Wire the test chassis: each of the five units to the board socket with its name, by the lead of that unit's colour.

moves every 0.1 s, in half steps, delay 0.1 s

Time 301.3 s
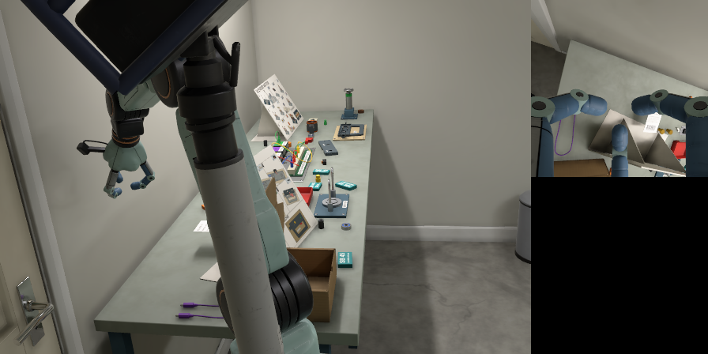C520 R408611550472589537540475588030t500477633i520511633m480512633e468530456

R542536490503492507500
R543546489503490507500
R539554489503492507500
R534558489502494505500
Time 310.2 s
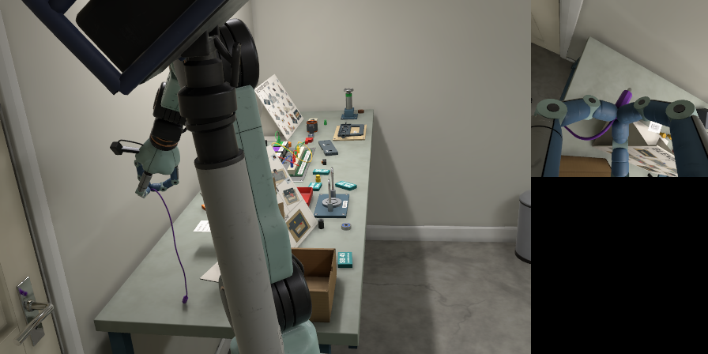C520 R424606535459584534531478592002t500489632i506502630m492506632e480526437

R483432444484500499500t500505497i496498498m508494492
R483442433483500497500t500506496i494497496m508494494
R483454420486500498500i494497496
R483466411486498498500t500506496
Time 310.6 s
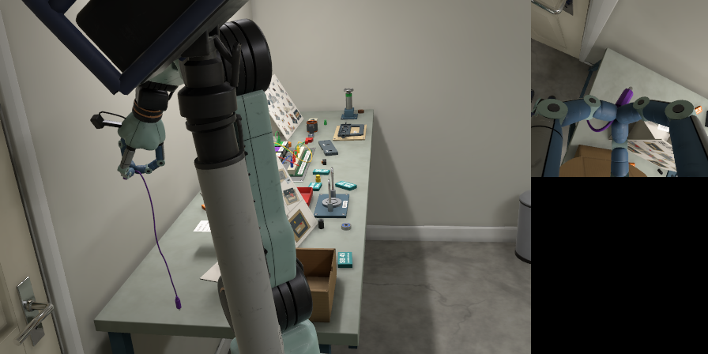C520 R420591519461589524531488594001t500489632i505502630m492505631e485526427

R484474404487498500500
R485478401488498499500
R487480396488498499500
R489484395487498500500
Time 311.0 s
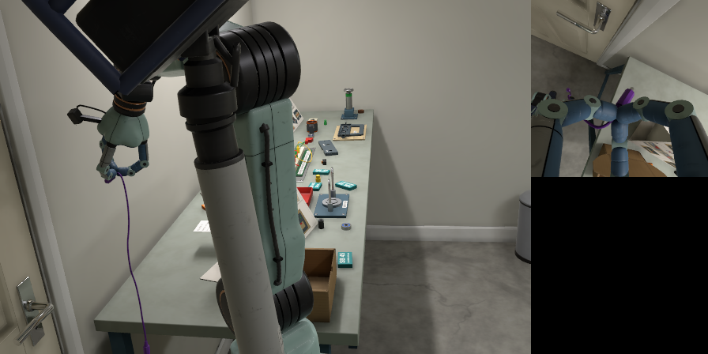C520 R417586501462591518530494595001t500489632i505502630m492505632e492527420

R488486393486498498500
R489488395486498498500
R488490393487498500500
R488490393487498500500
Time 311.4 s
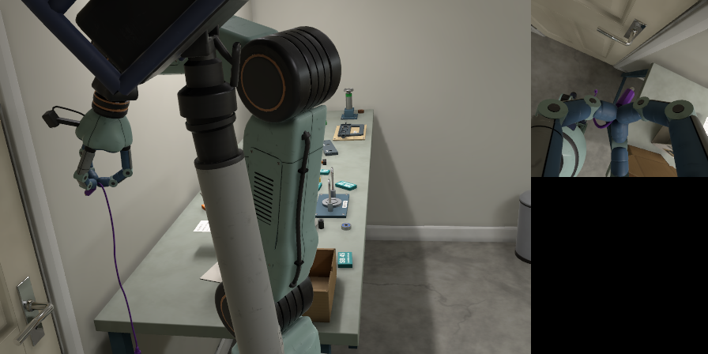C520 R414583475463592509530503595001t500489632i505502630m492505632e507530417

R491490394487498500500
R491492394487498500500
R490492392487498500500
R489494390486498498500
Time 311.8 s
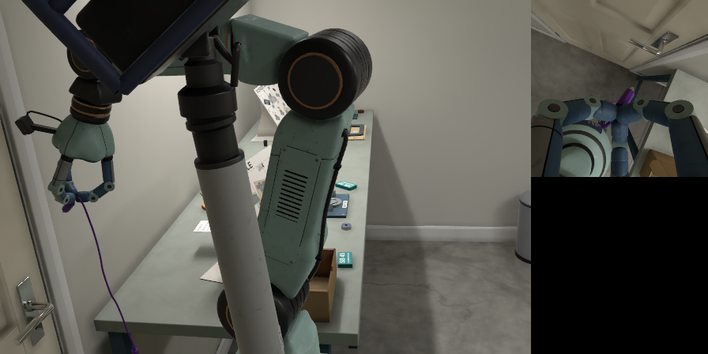C520 R413581455463593502530509595001t500489632i505502630m492505632e516531422

R491494390486498498500
R491494390487498500500
R492492391487498500500
R492492391486498498500
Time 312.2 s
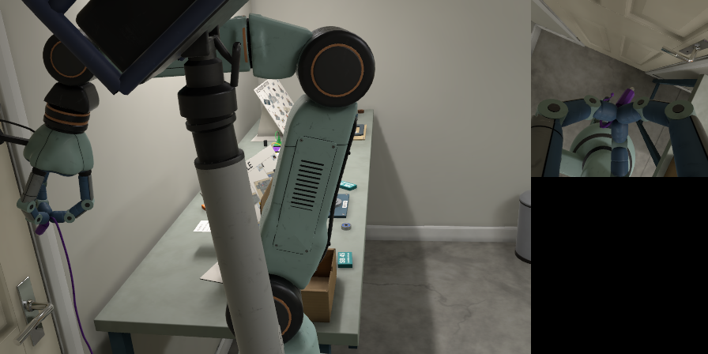C520 R411579431464593495529517594001t500489632i505502630m492505632e520531437

R493494393486498498500
R493496389486498498500
R493496389486498498500
R493496389484498499500
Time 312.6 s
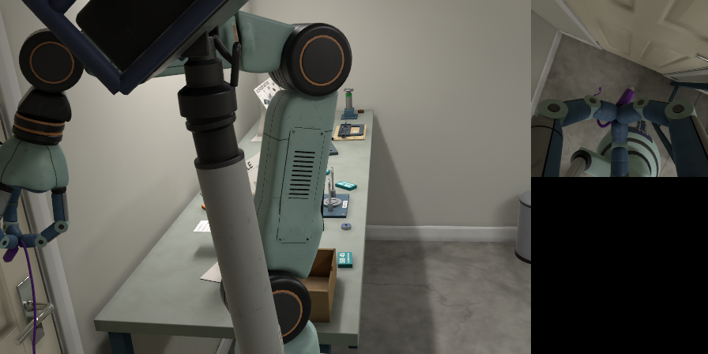C520 R409577406466593486529525592001t500489632i505502630m492505632e509529451

R496494390484498499500
R496496396486498498500
R496496405486498498500
R496498418486498498500
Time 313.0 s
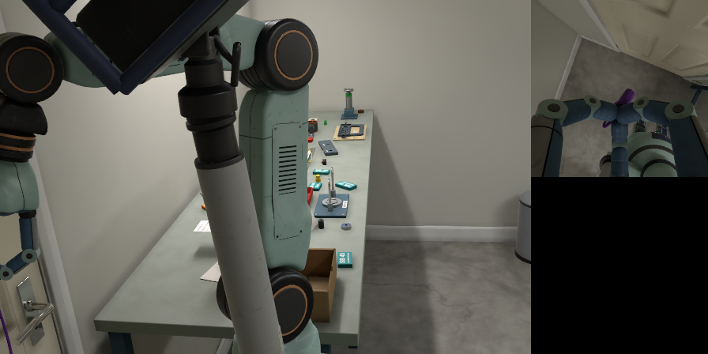C520 R408576384467591477529533590001t500489632i505502630m492505632e498528451

R498498428488498499500
R498498433493500499500
R498500437496500500500t500505497i495498497m507496495
R498500444496500500500i496499498m505497496
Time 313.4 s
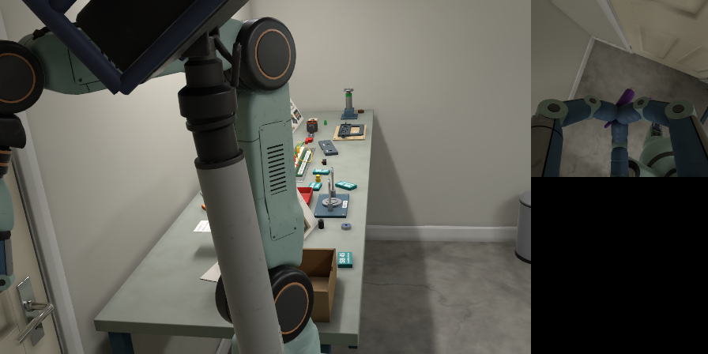C520 R407576371467590472529537588001t500489632i505502630m492505632e492527448

R499500470
R500500491
Rt500504498m506496496
hold
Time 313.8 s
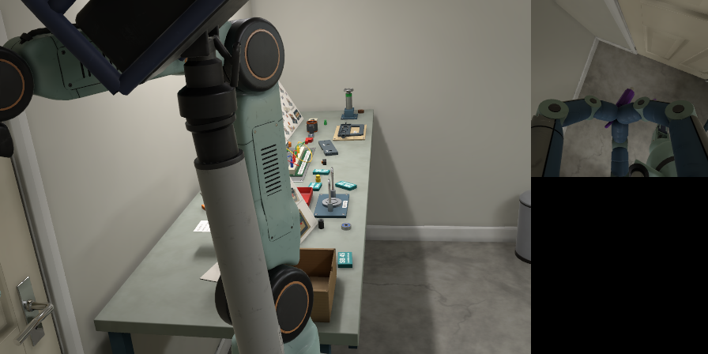C520 R407576365467590471529539587001t500490632i505502630m492505632e488526446

hold
hold
B498500500
B492501500
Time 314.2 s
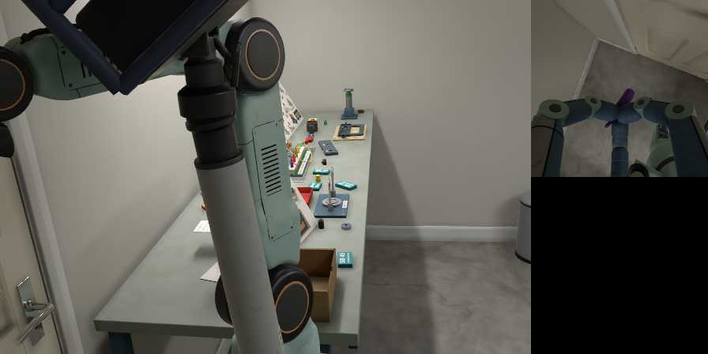C520 R407576365467590471529539587001t500490632i505502630m492505632e488526446

B483502500
B472503499
B462505499
B454506499
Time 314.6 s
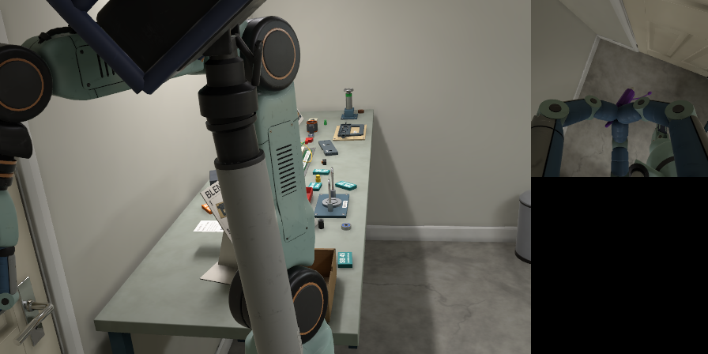C520 R415576363468590471530539587001t500490632i505502630m492505632e494526444

R505498498 B447507499
B441507498
B437508498
B435508499
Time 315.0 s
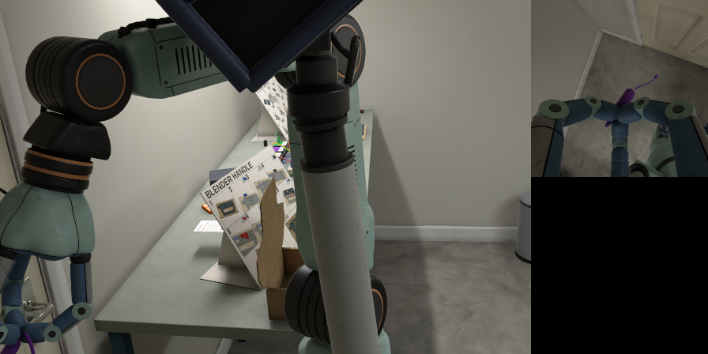C520 R441576354467590471530539587001t500490632i505502630m492505632e522526434

B432508499
B433508498
B434508498
B437508499
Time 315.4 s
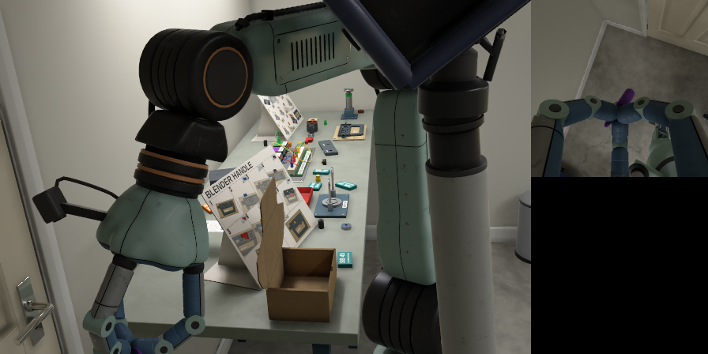C520 R469576345467590471530539587001t500490632i505502630m492505632e550526425

B442507499
Rt500504497 B448507499
B455506499
B465504499
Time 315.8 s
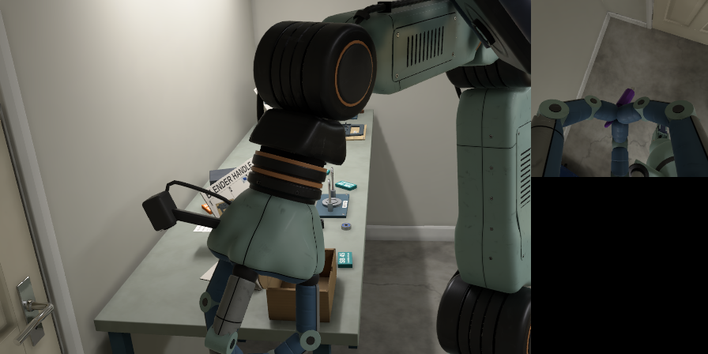C520 R491576337467590471530539587001t500490632i505502630m492505632e572526417

B474503499
B484502499
B494501500
B499499500
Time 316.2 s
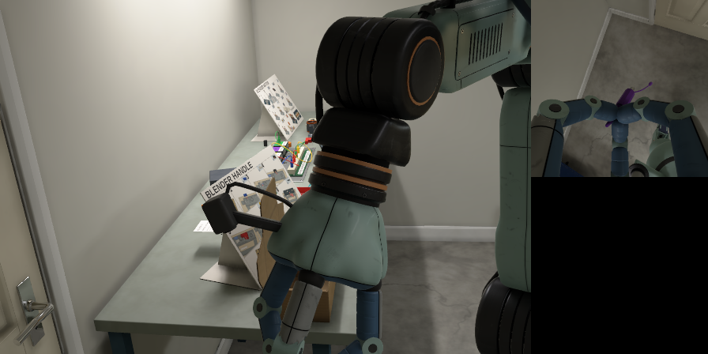C520 R498576335467590472531539587001t500490632i505502630m492505632e579526415

B501497500
B500496500
B500494500
B499492500
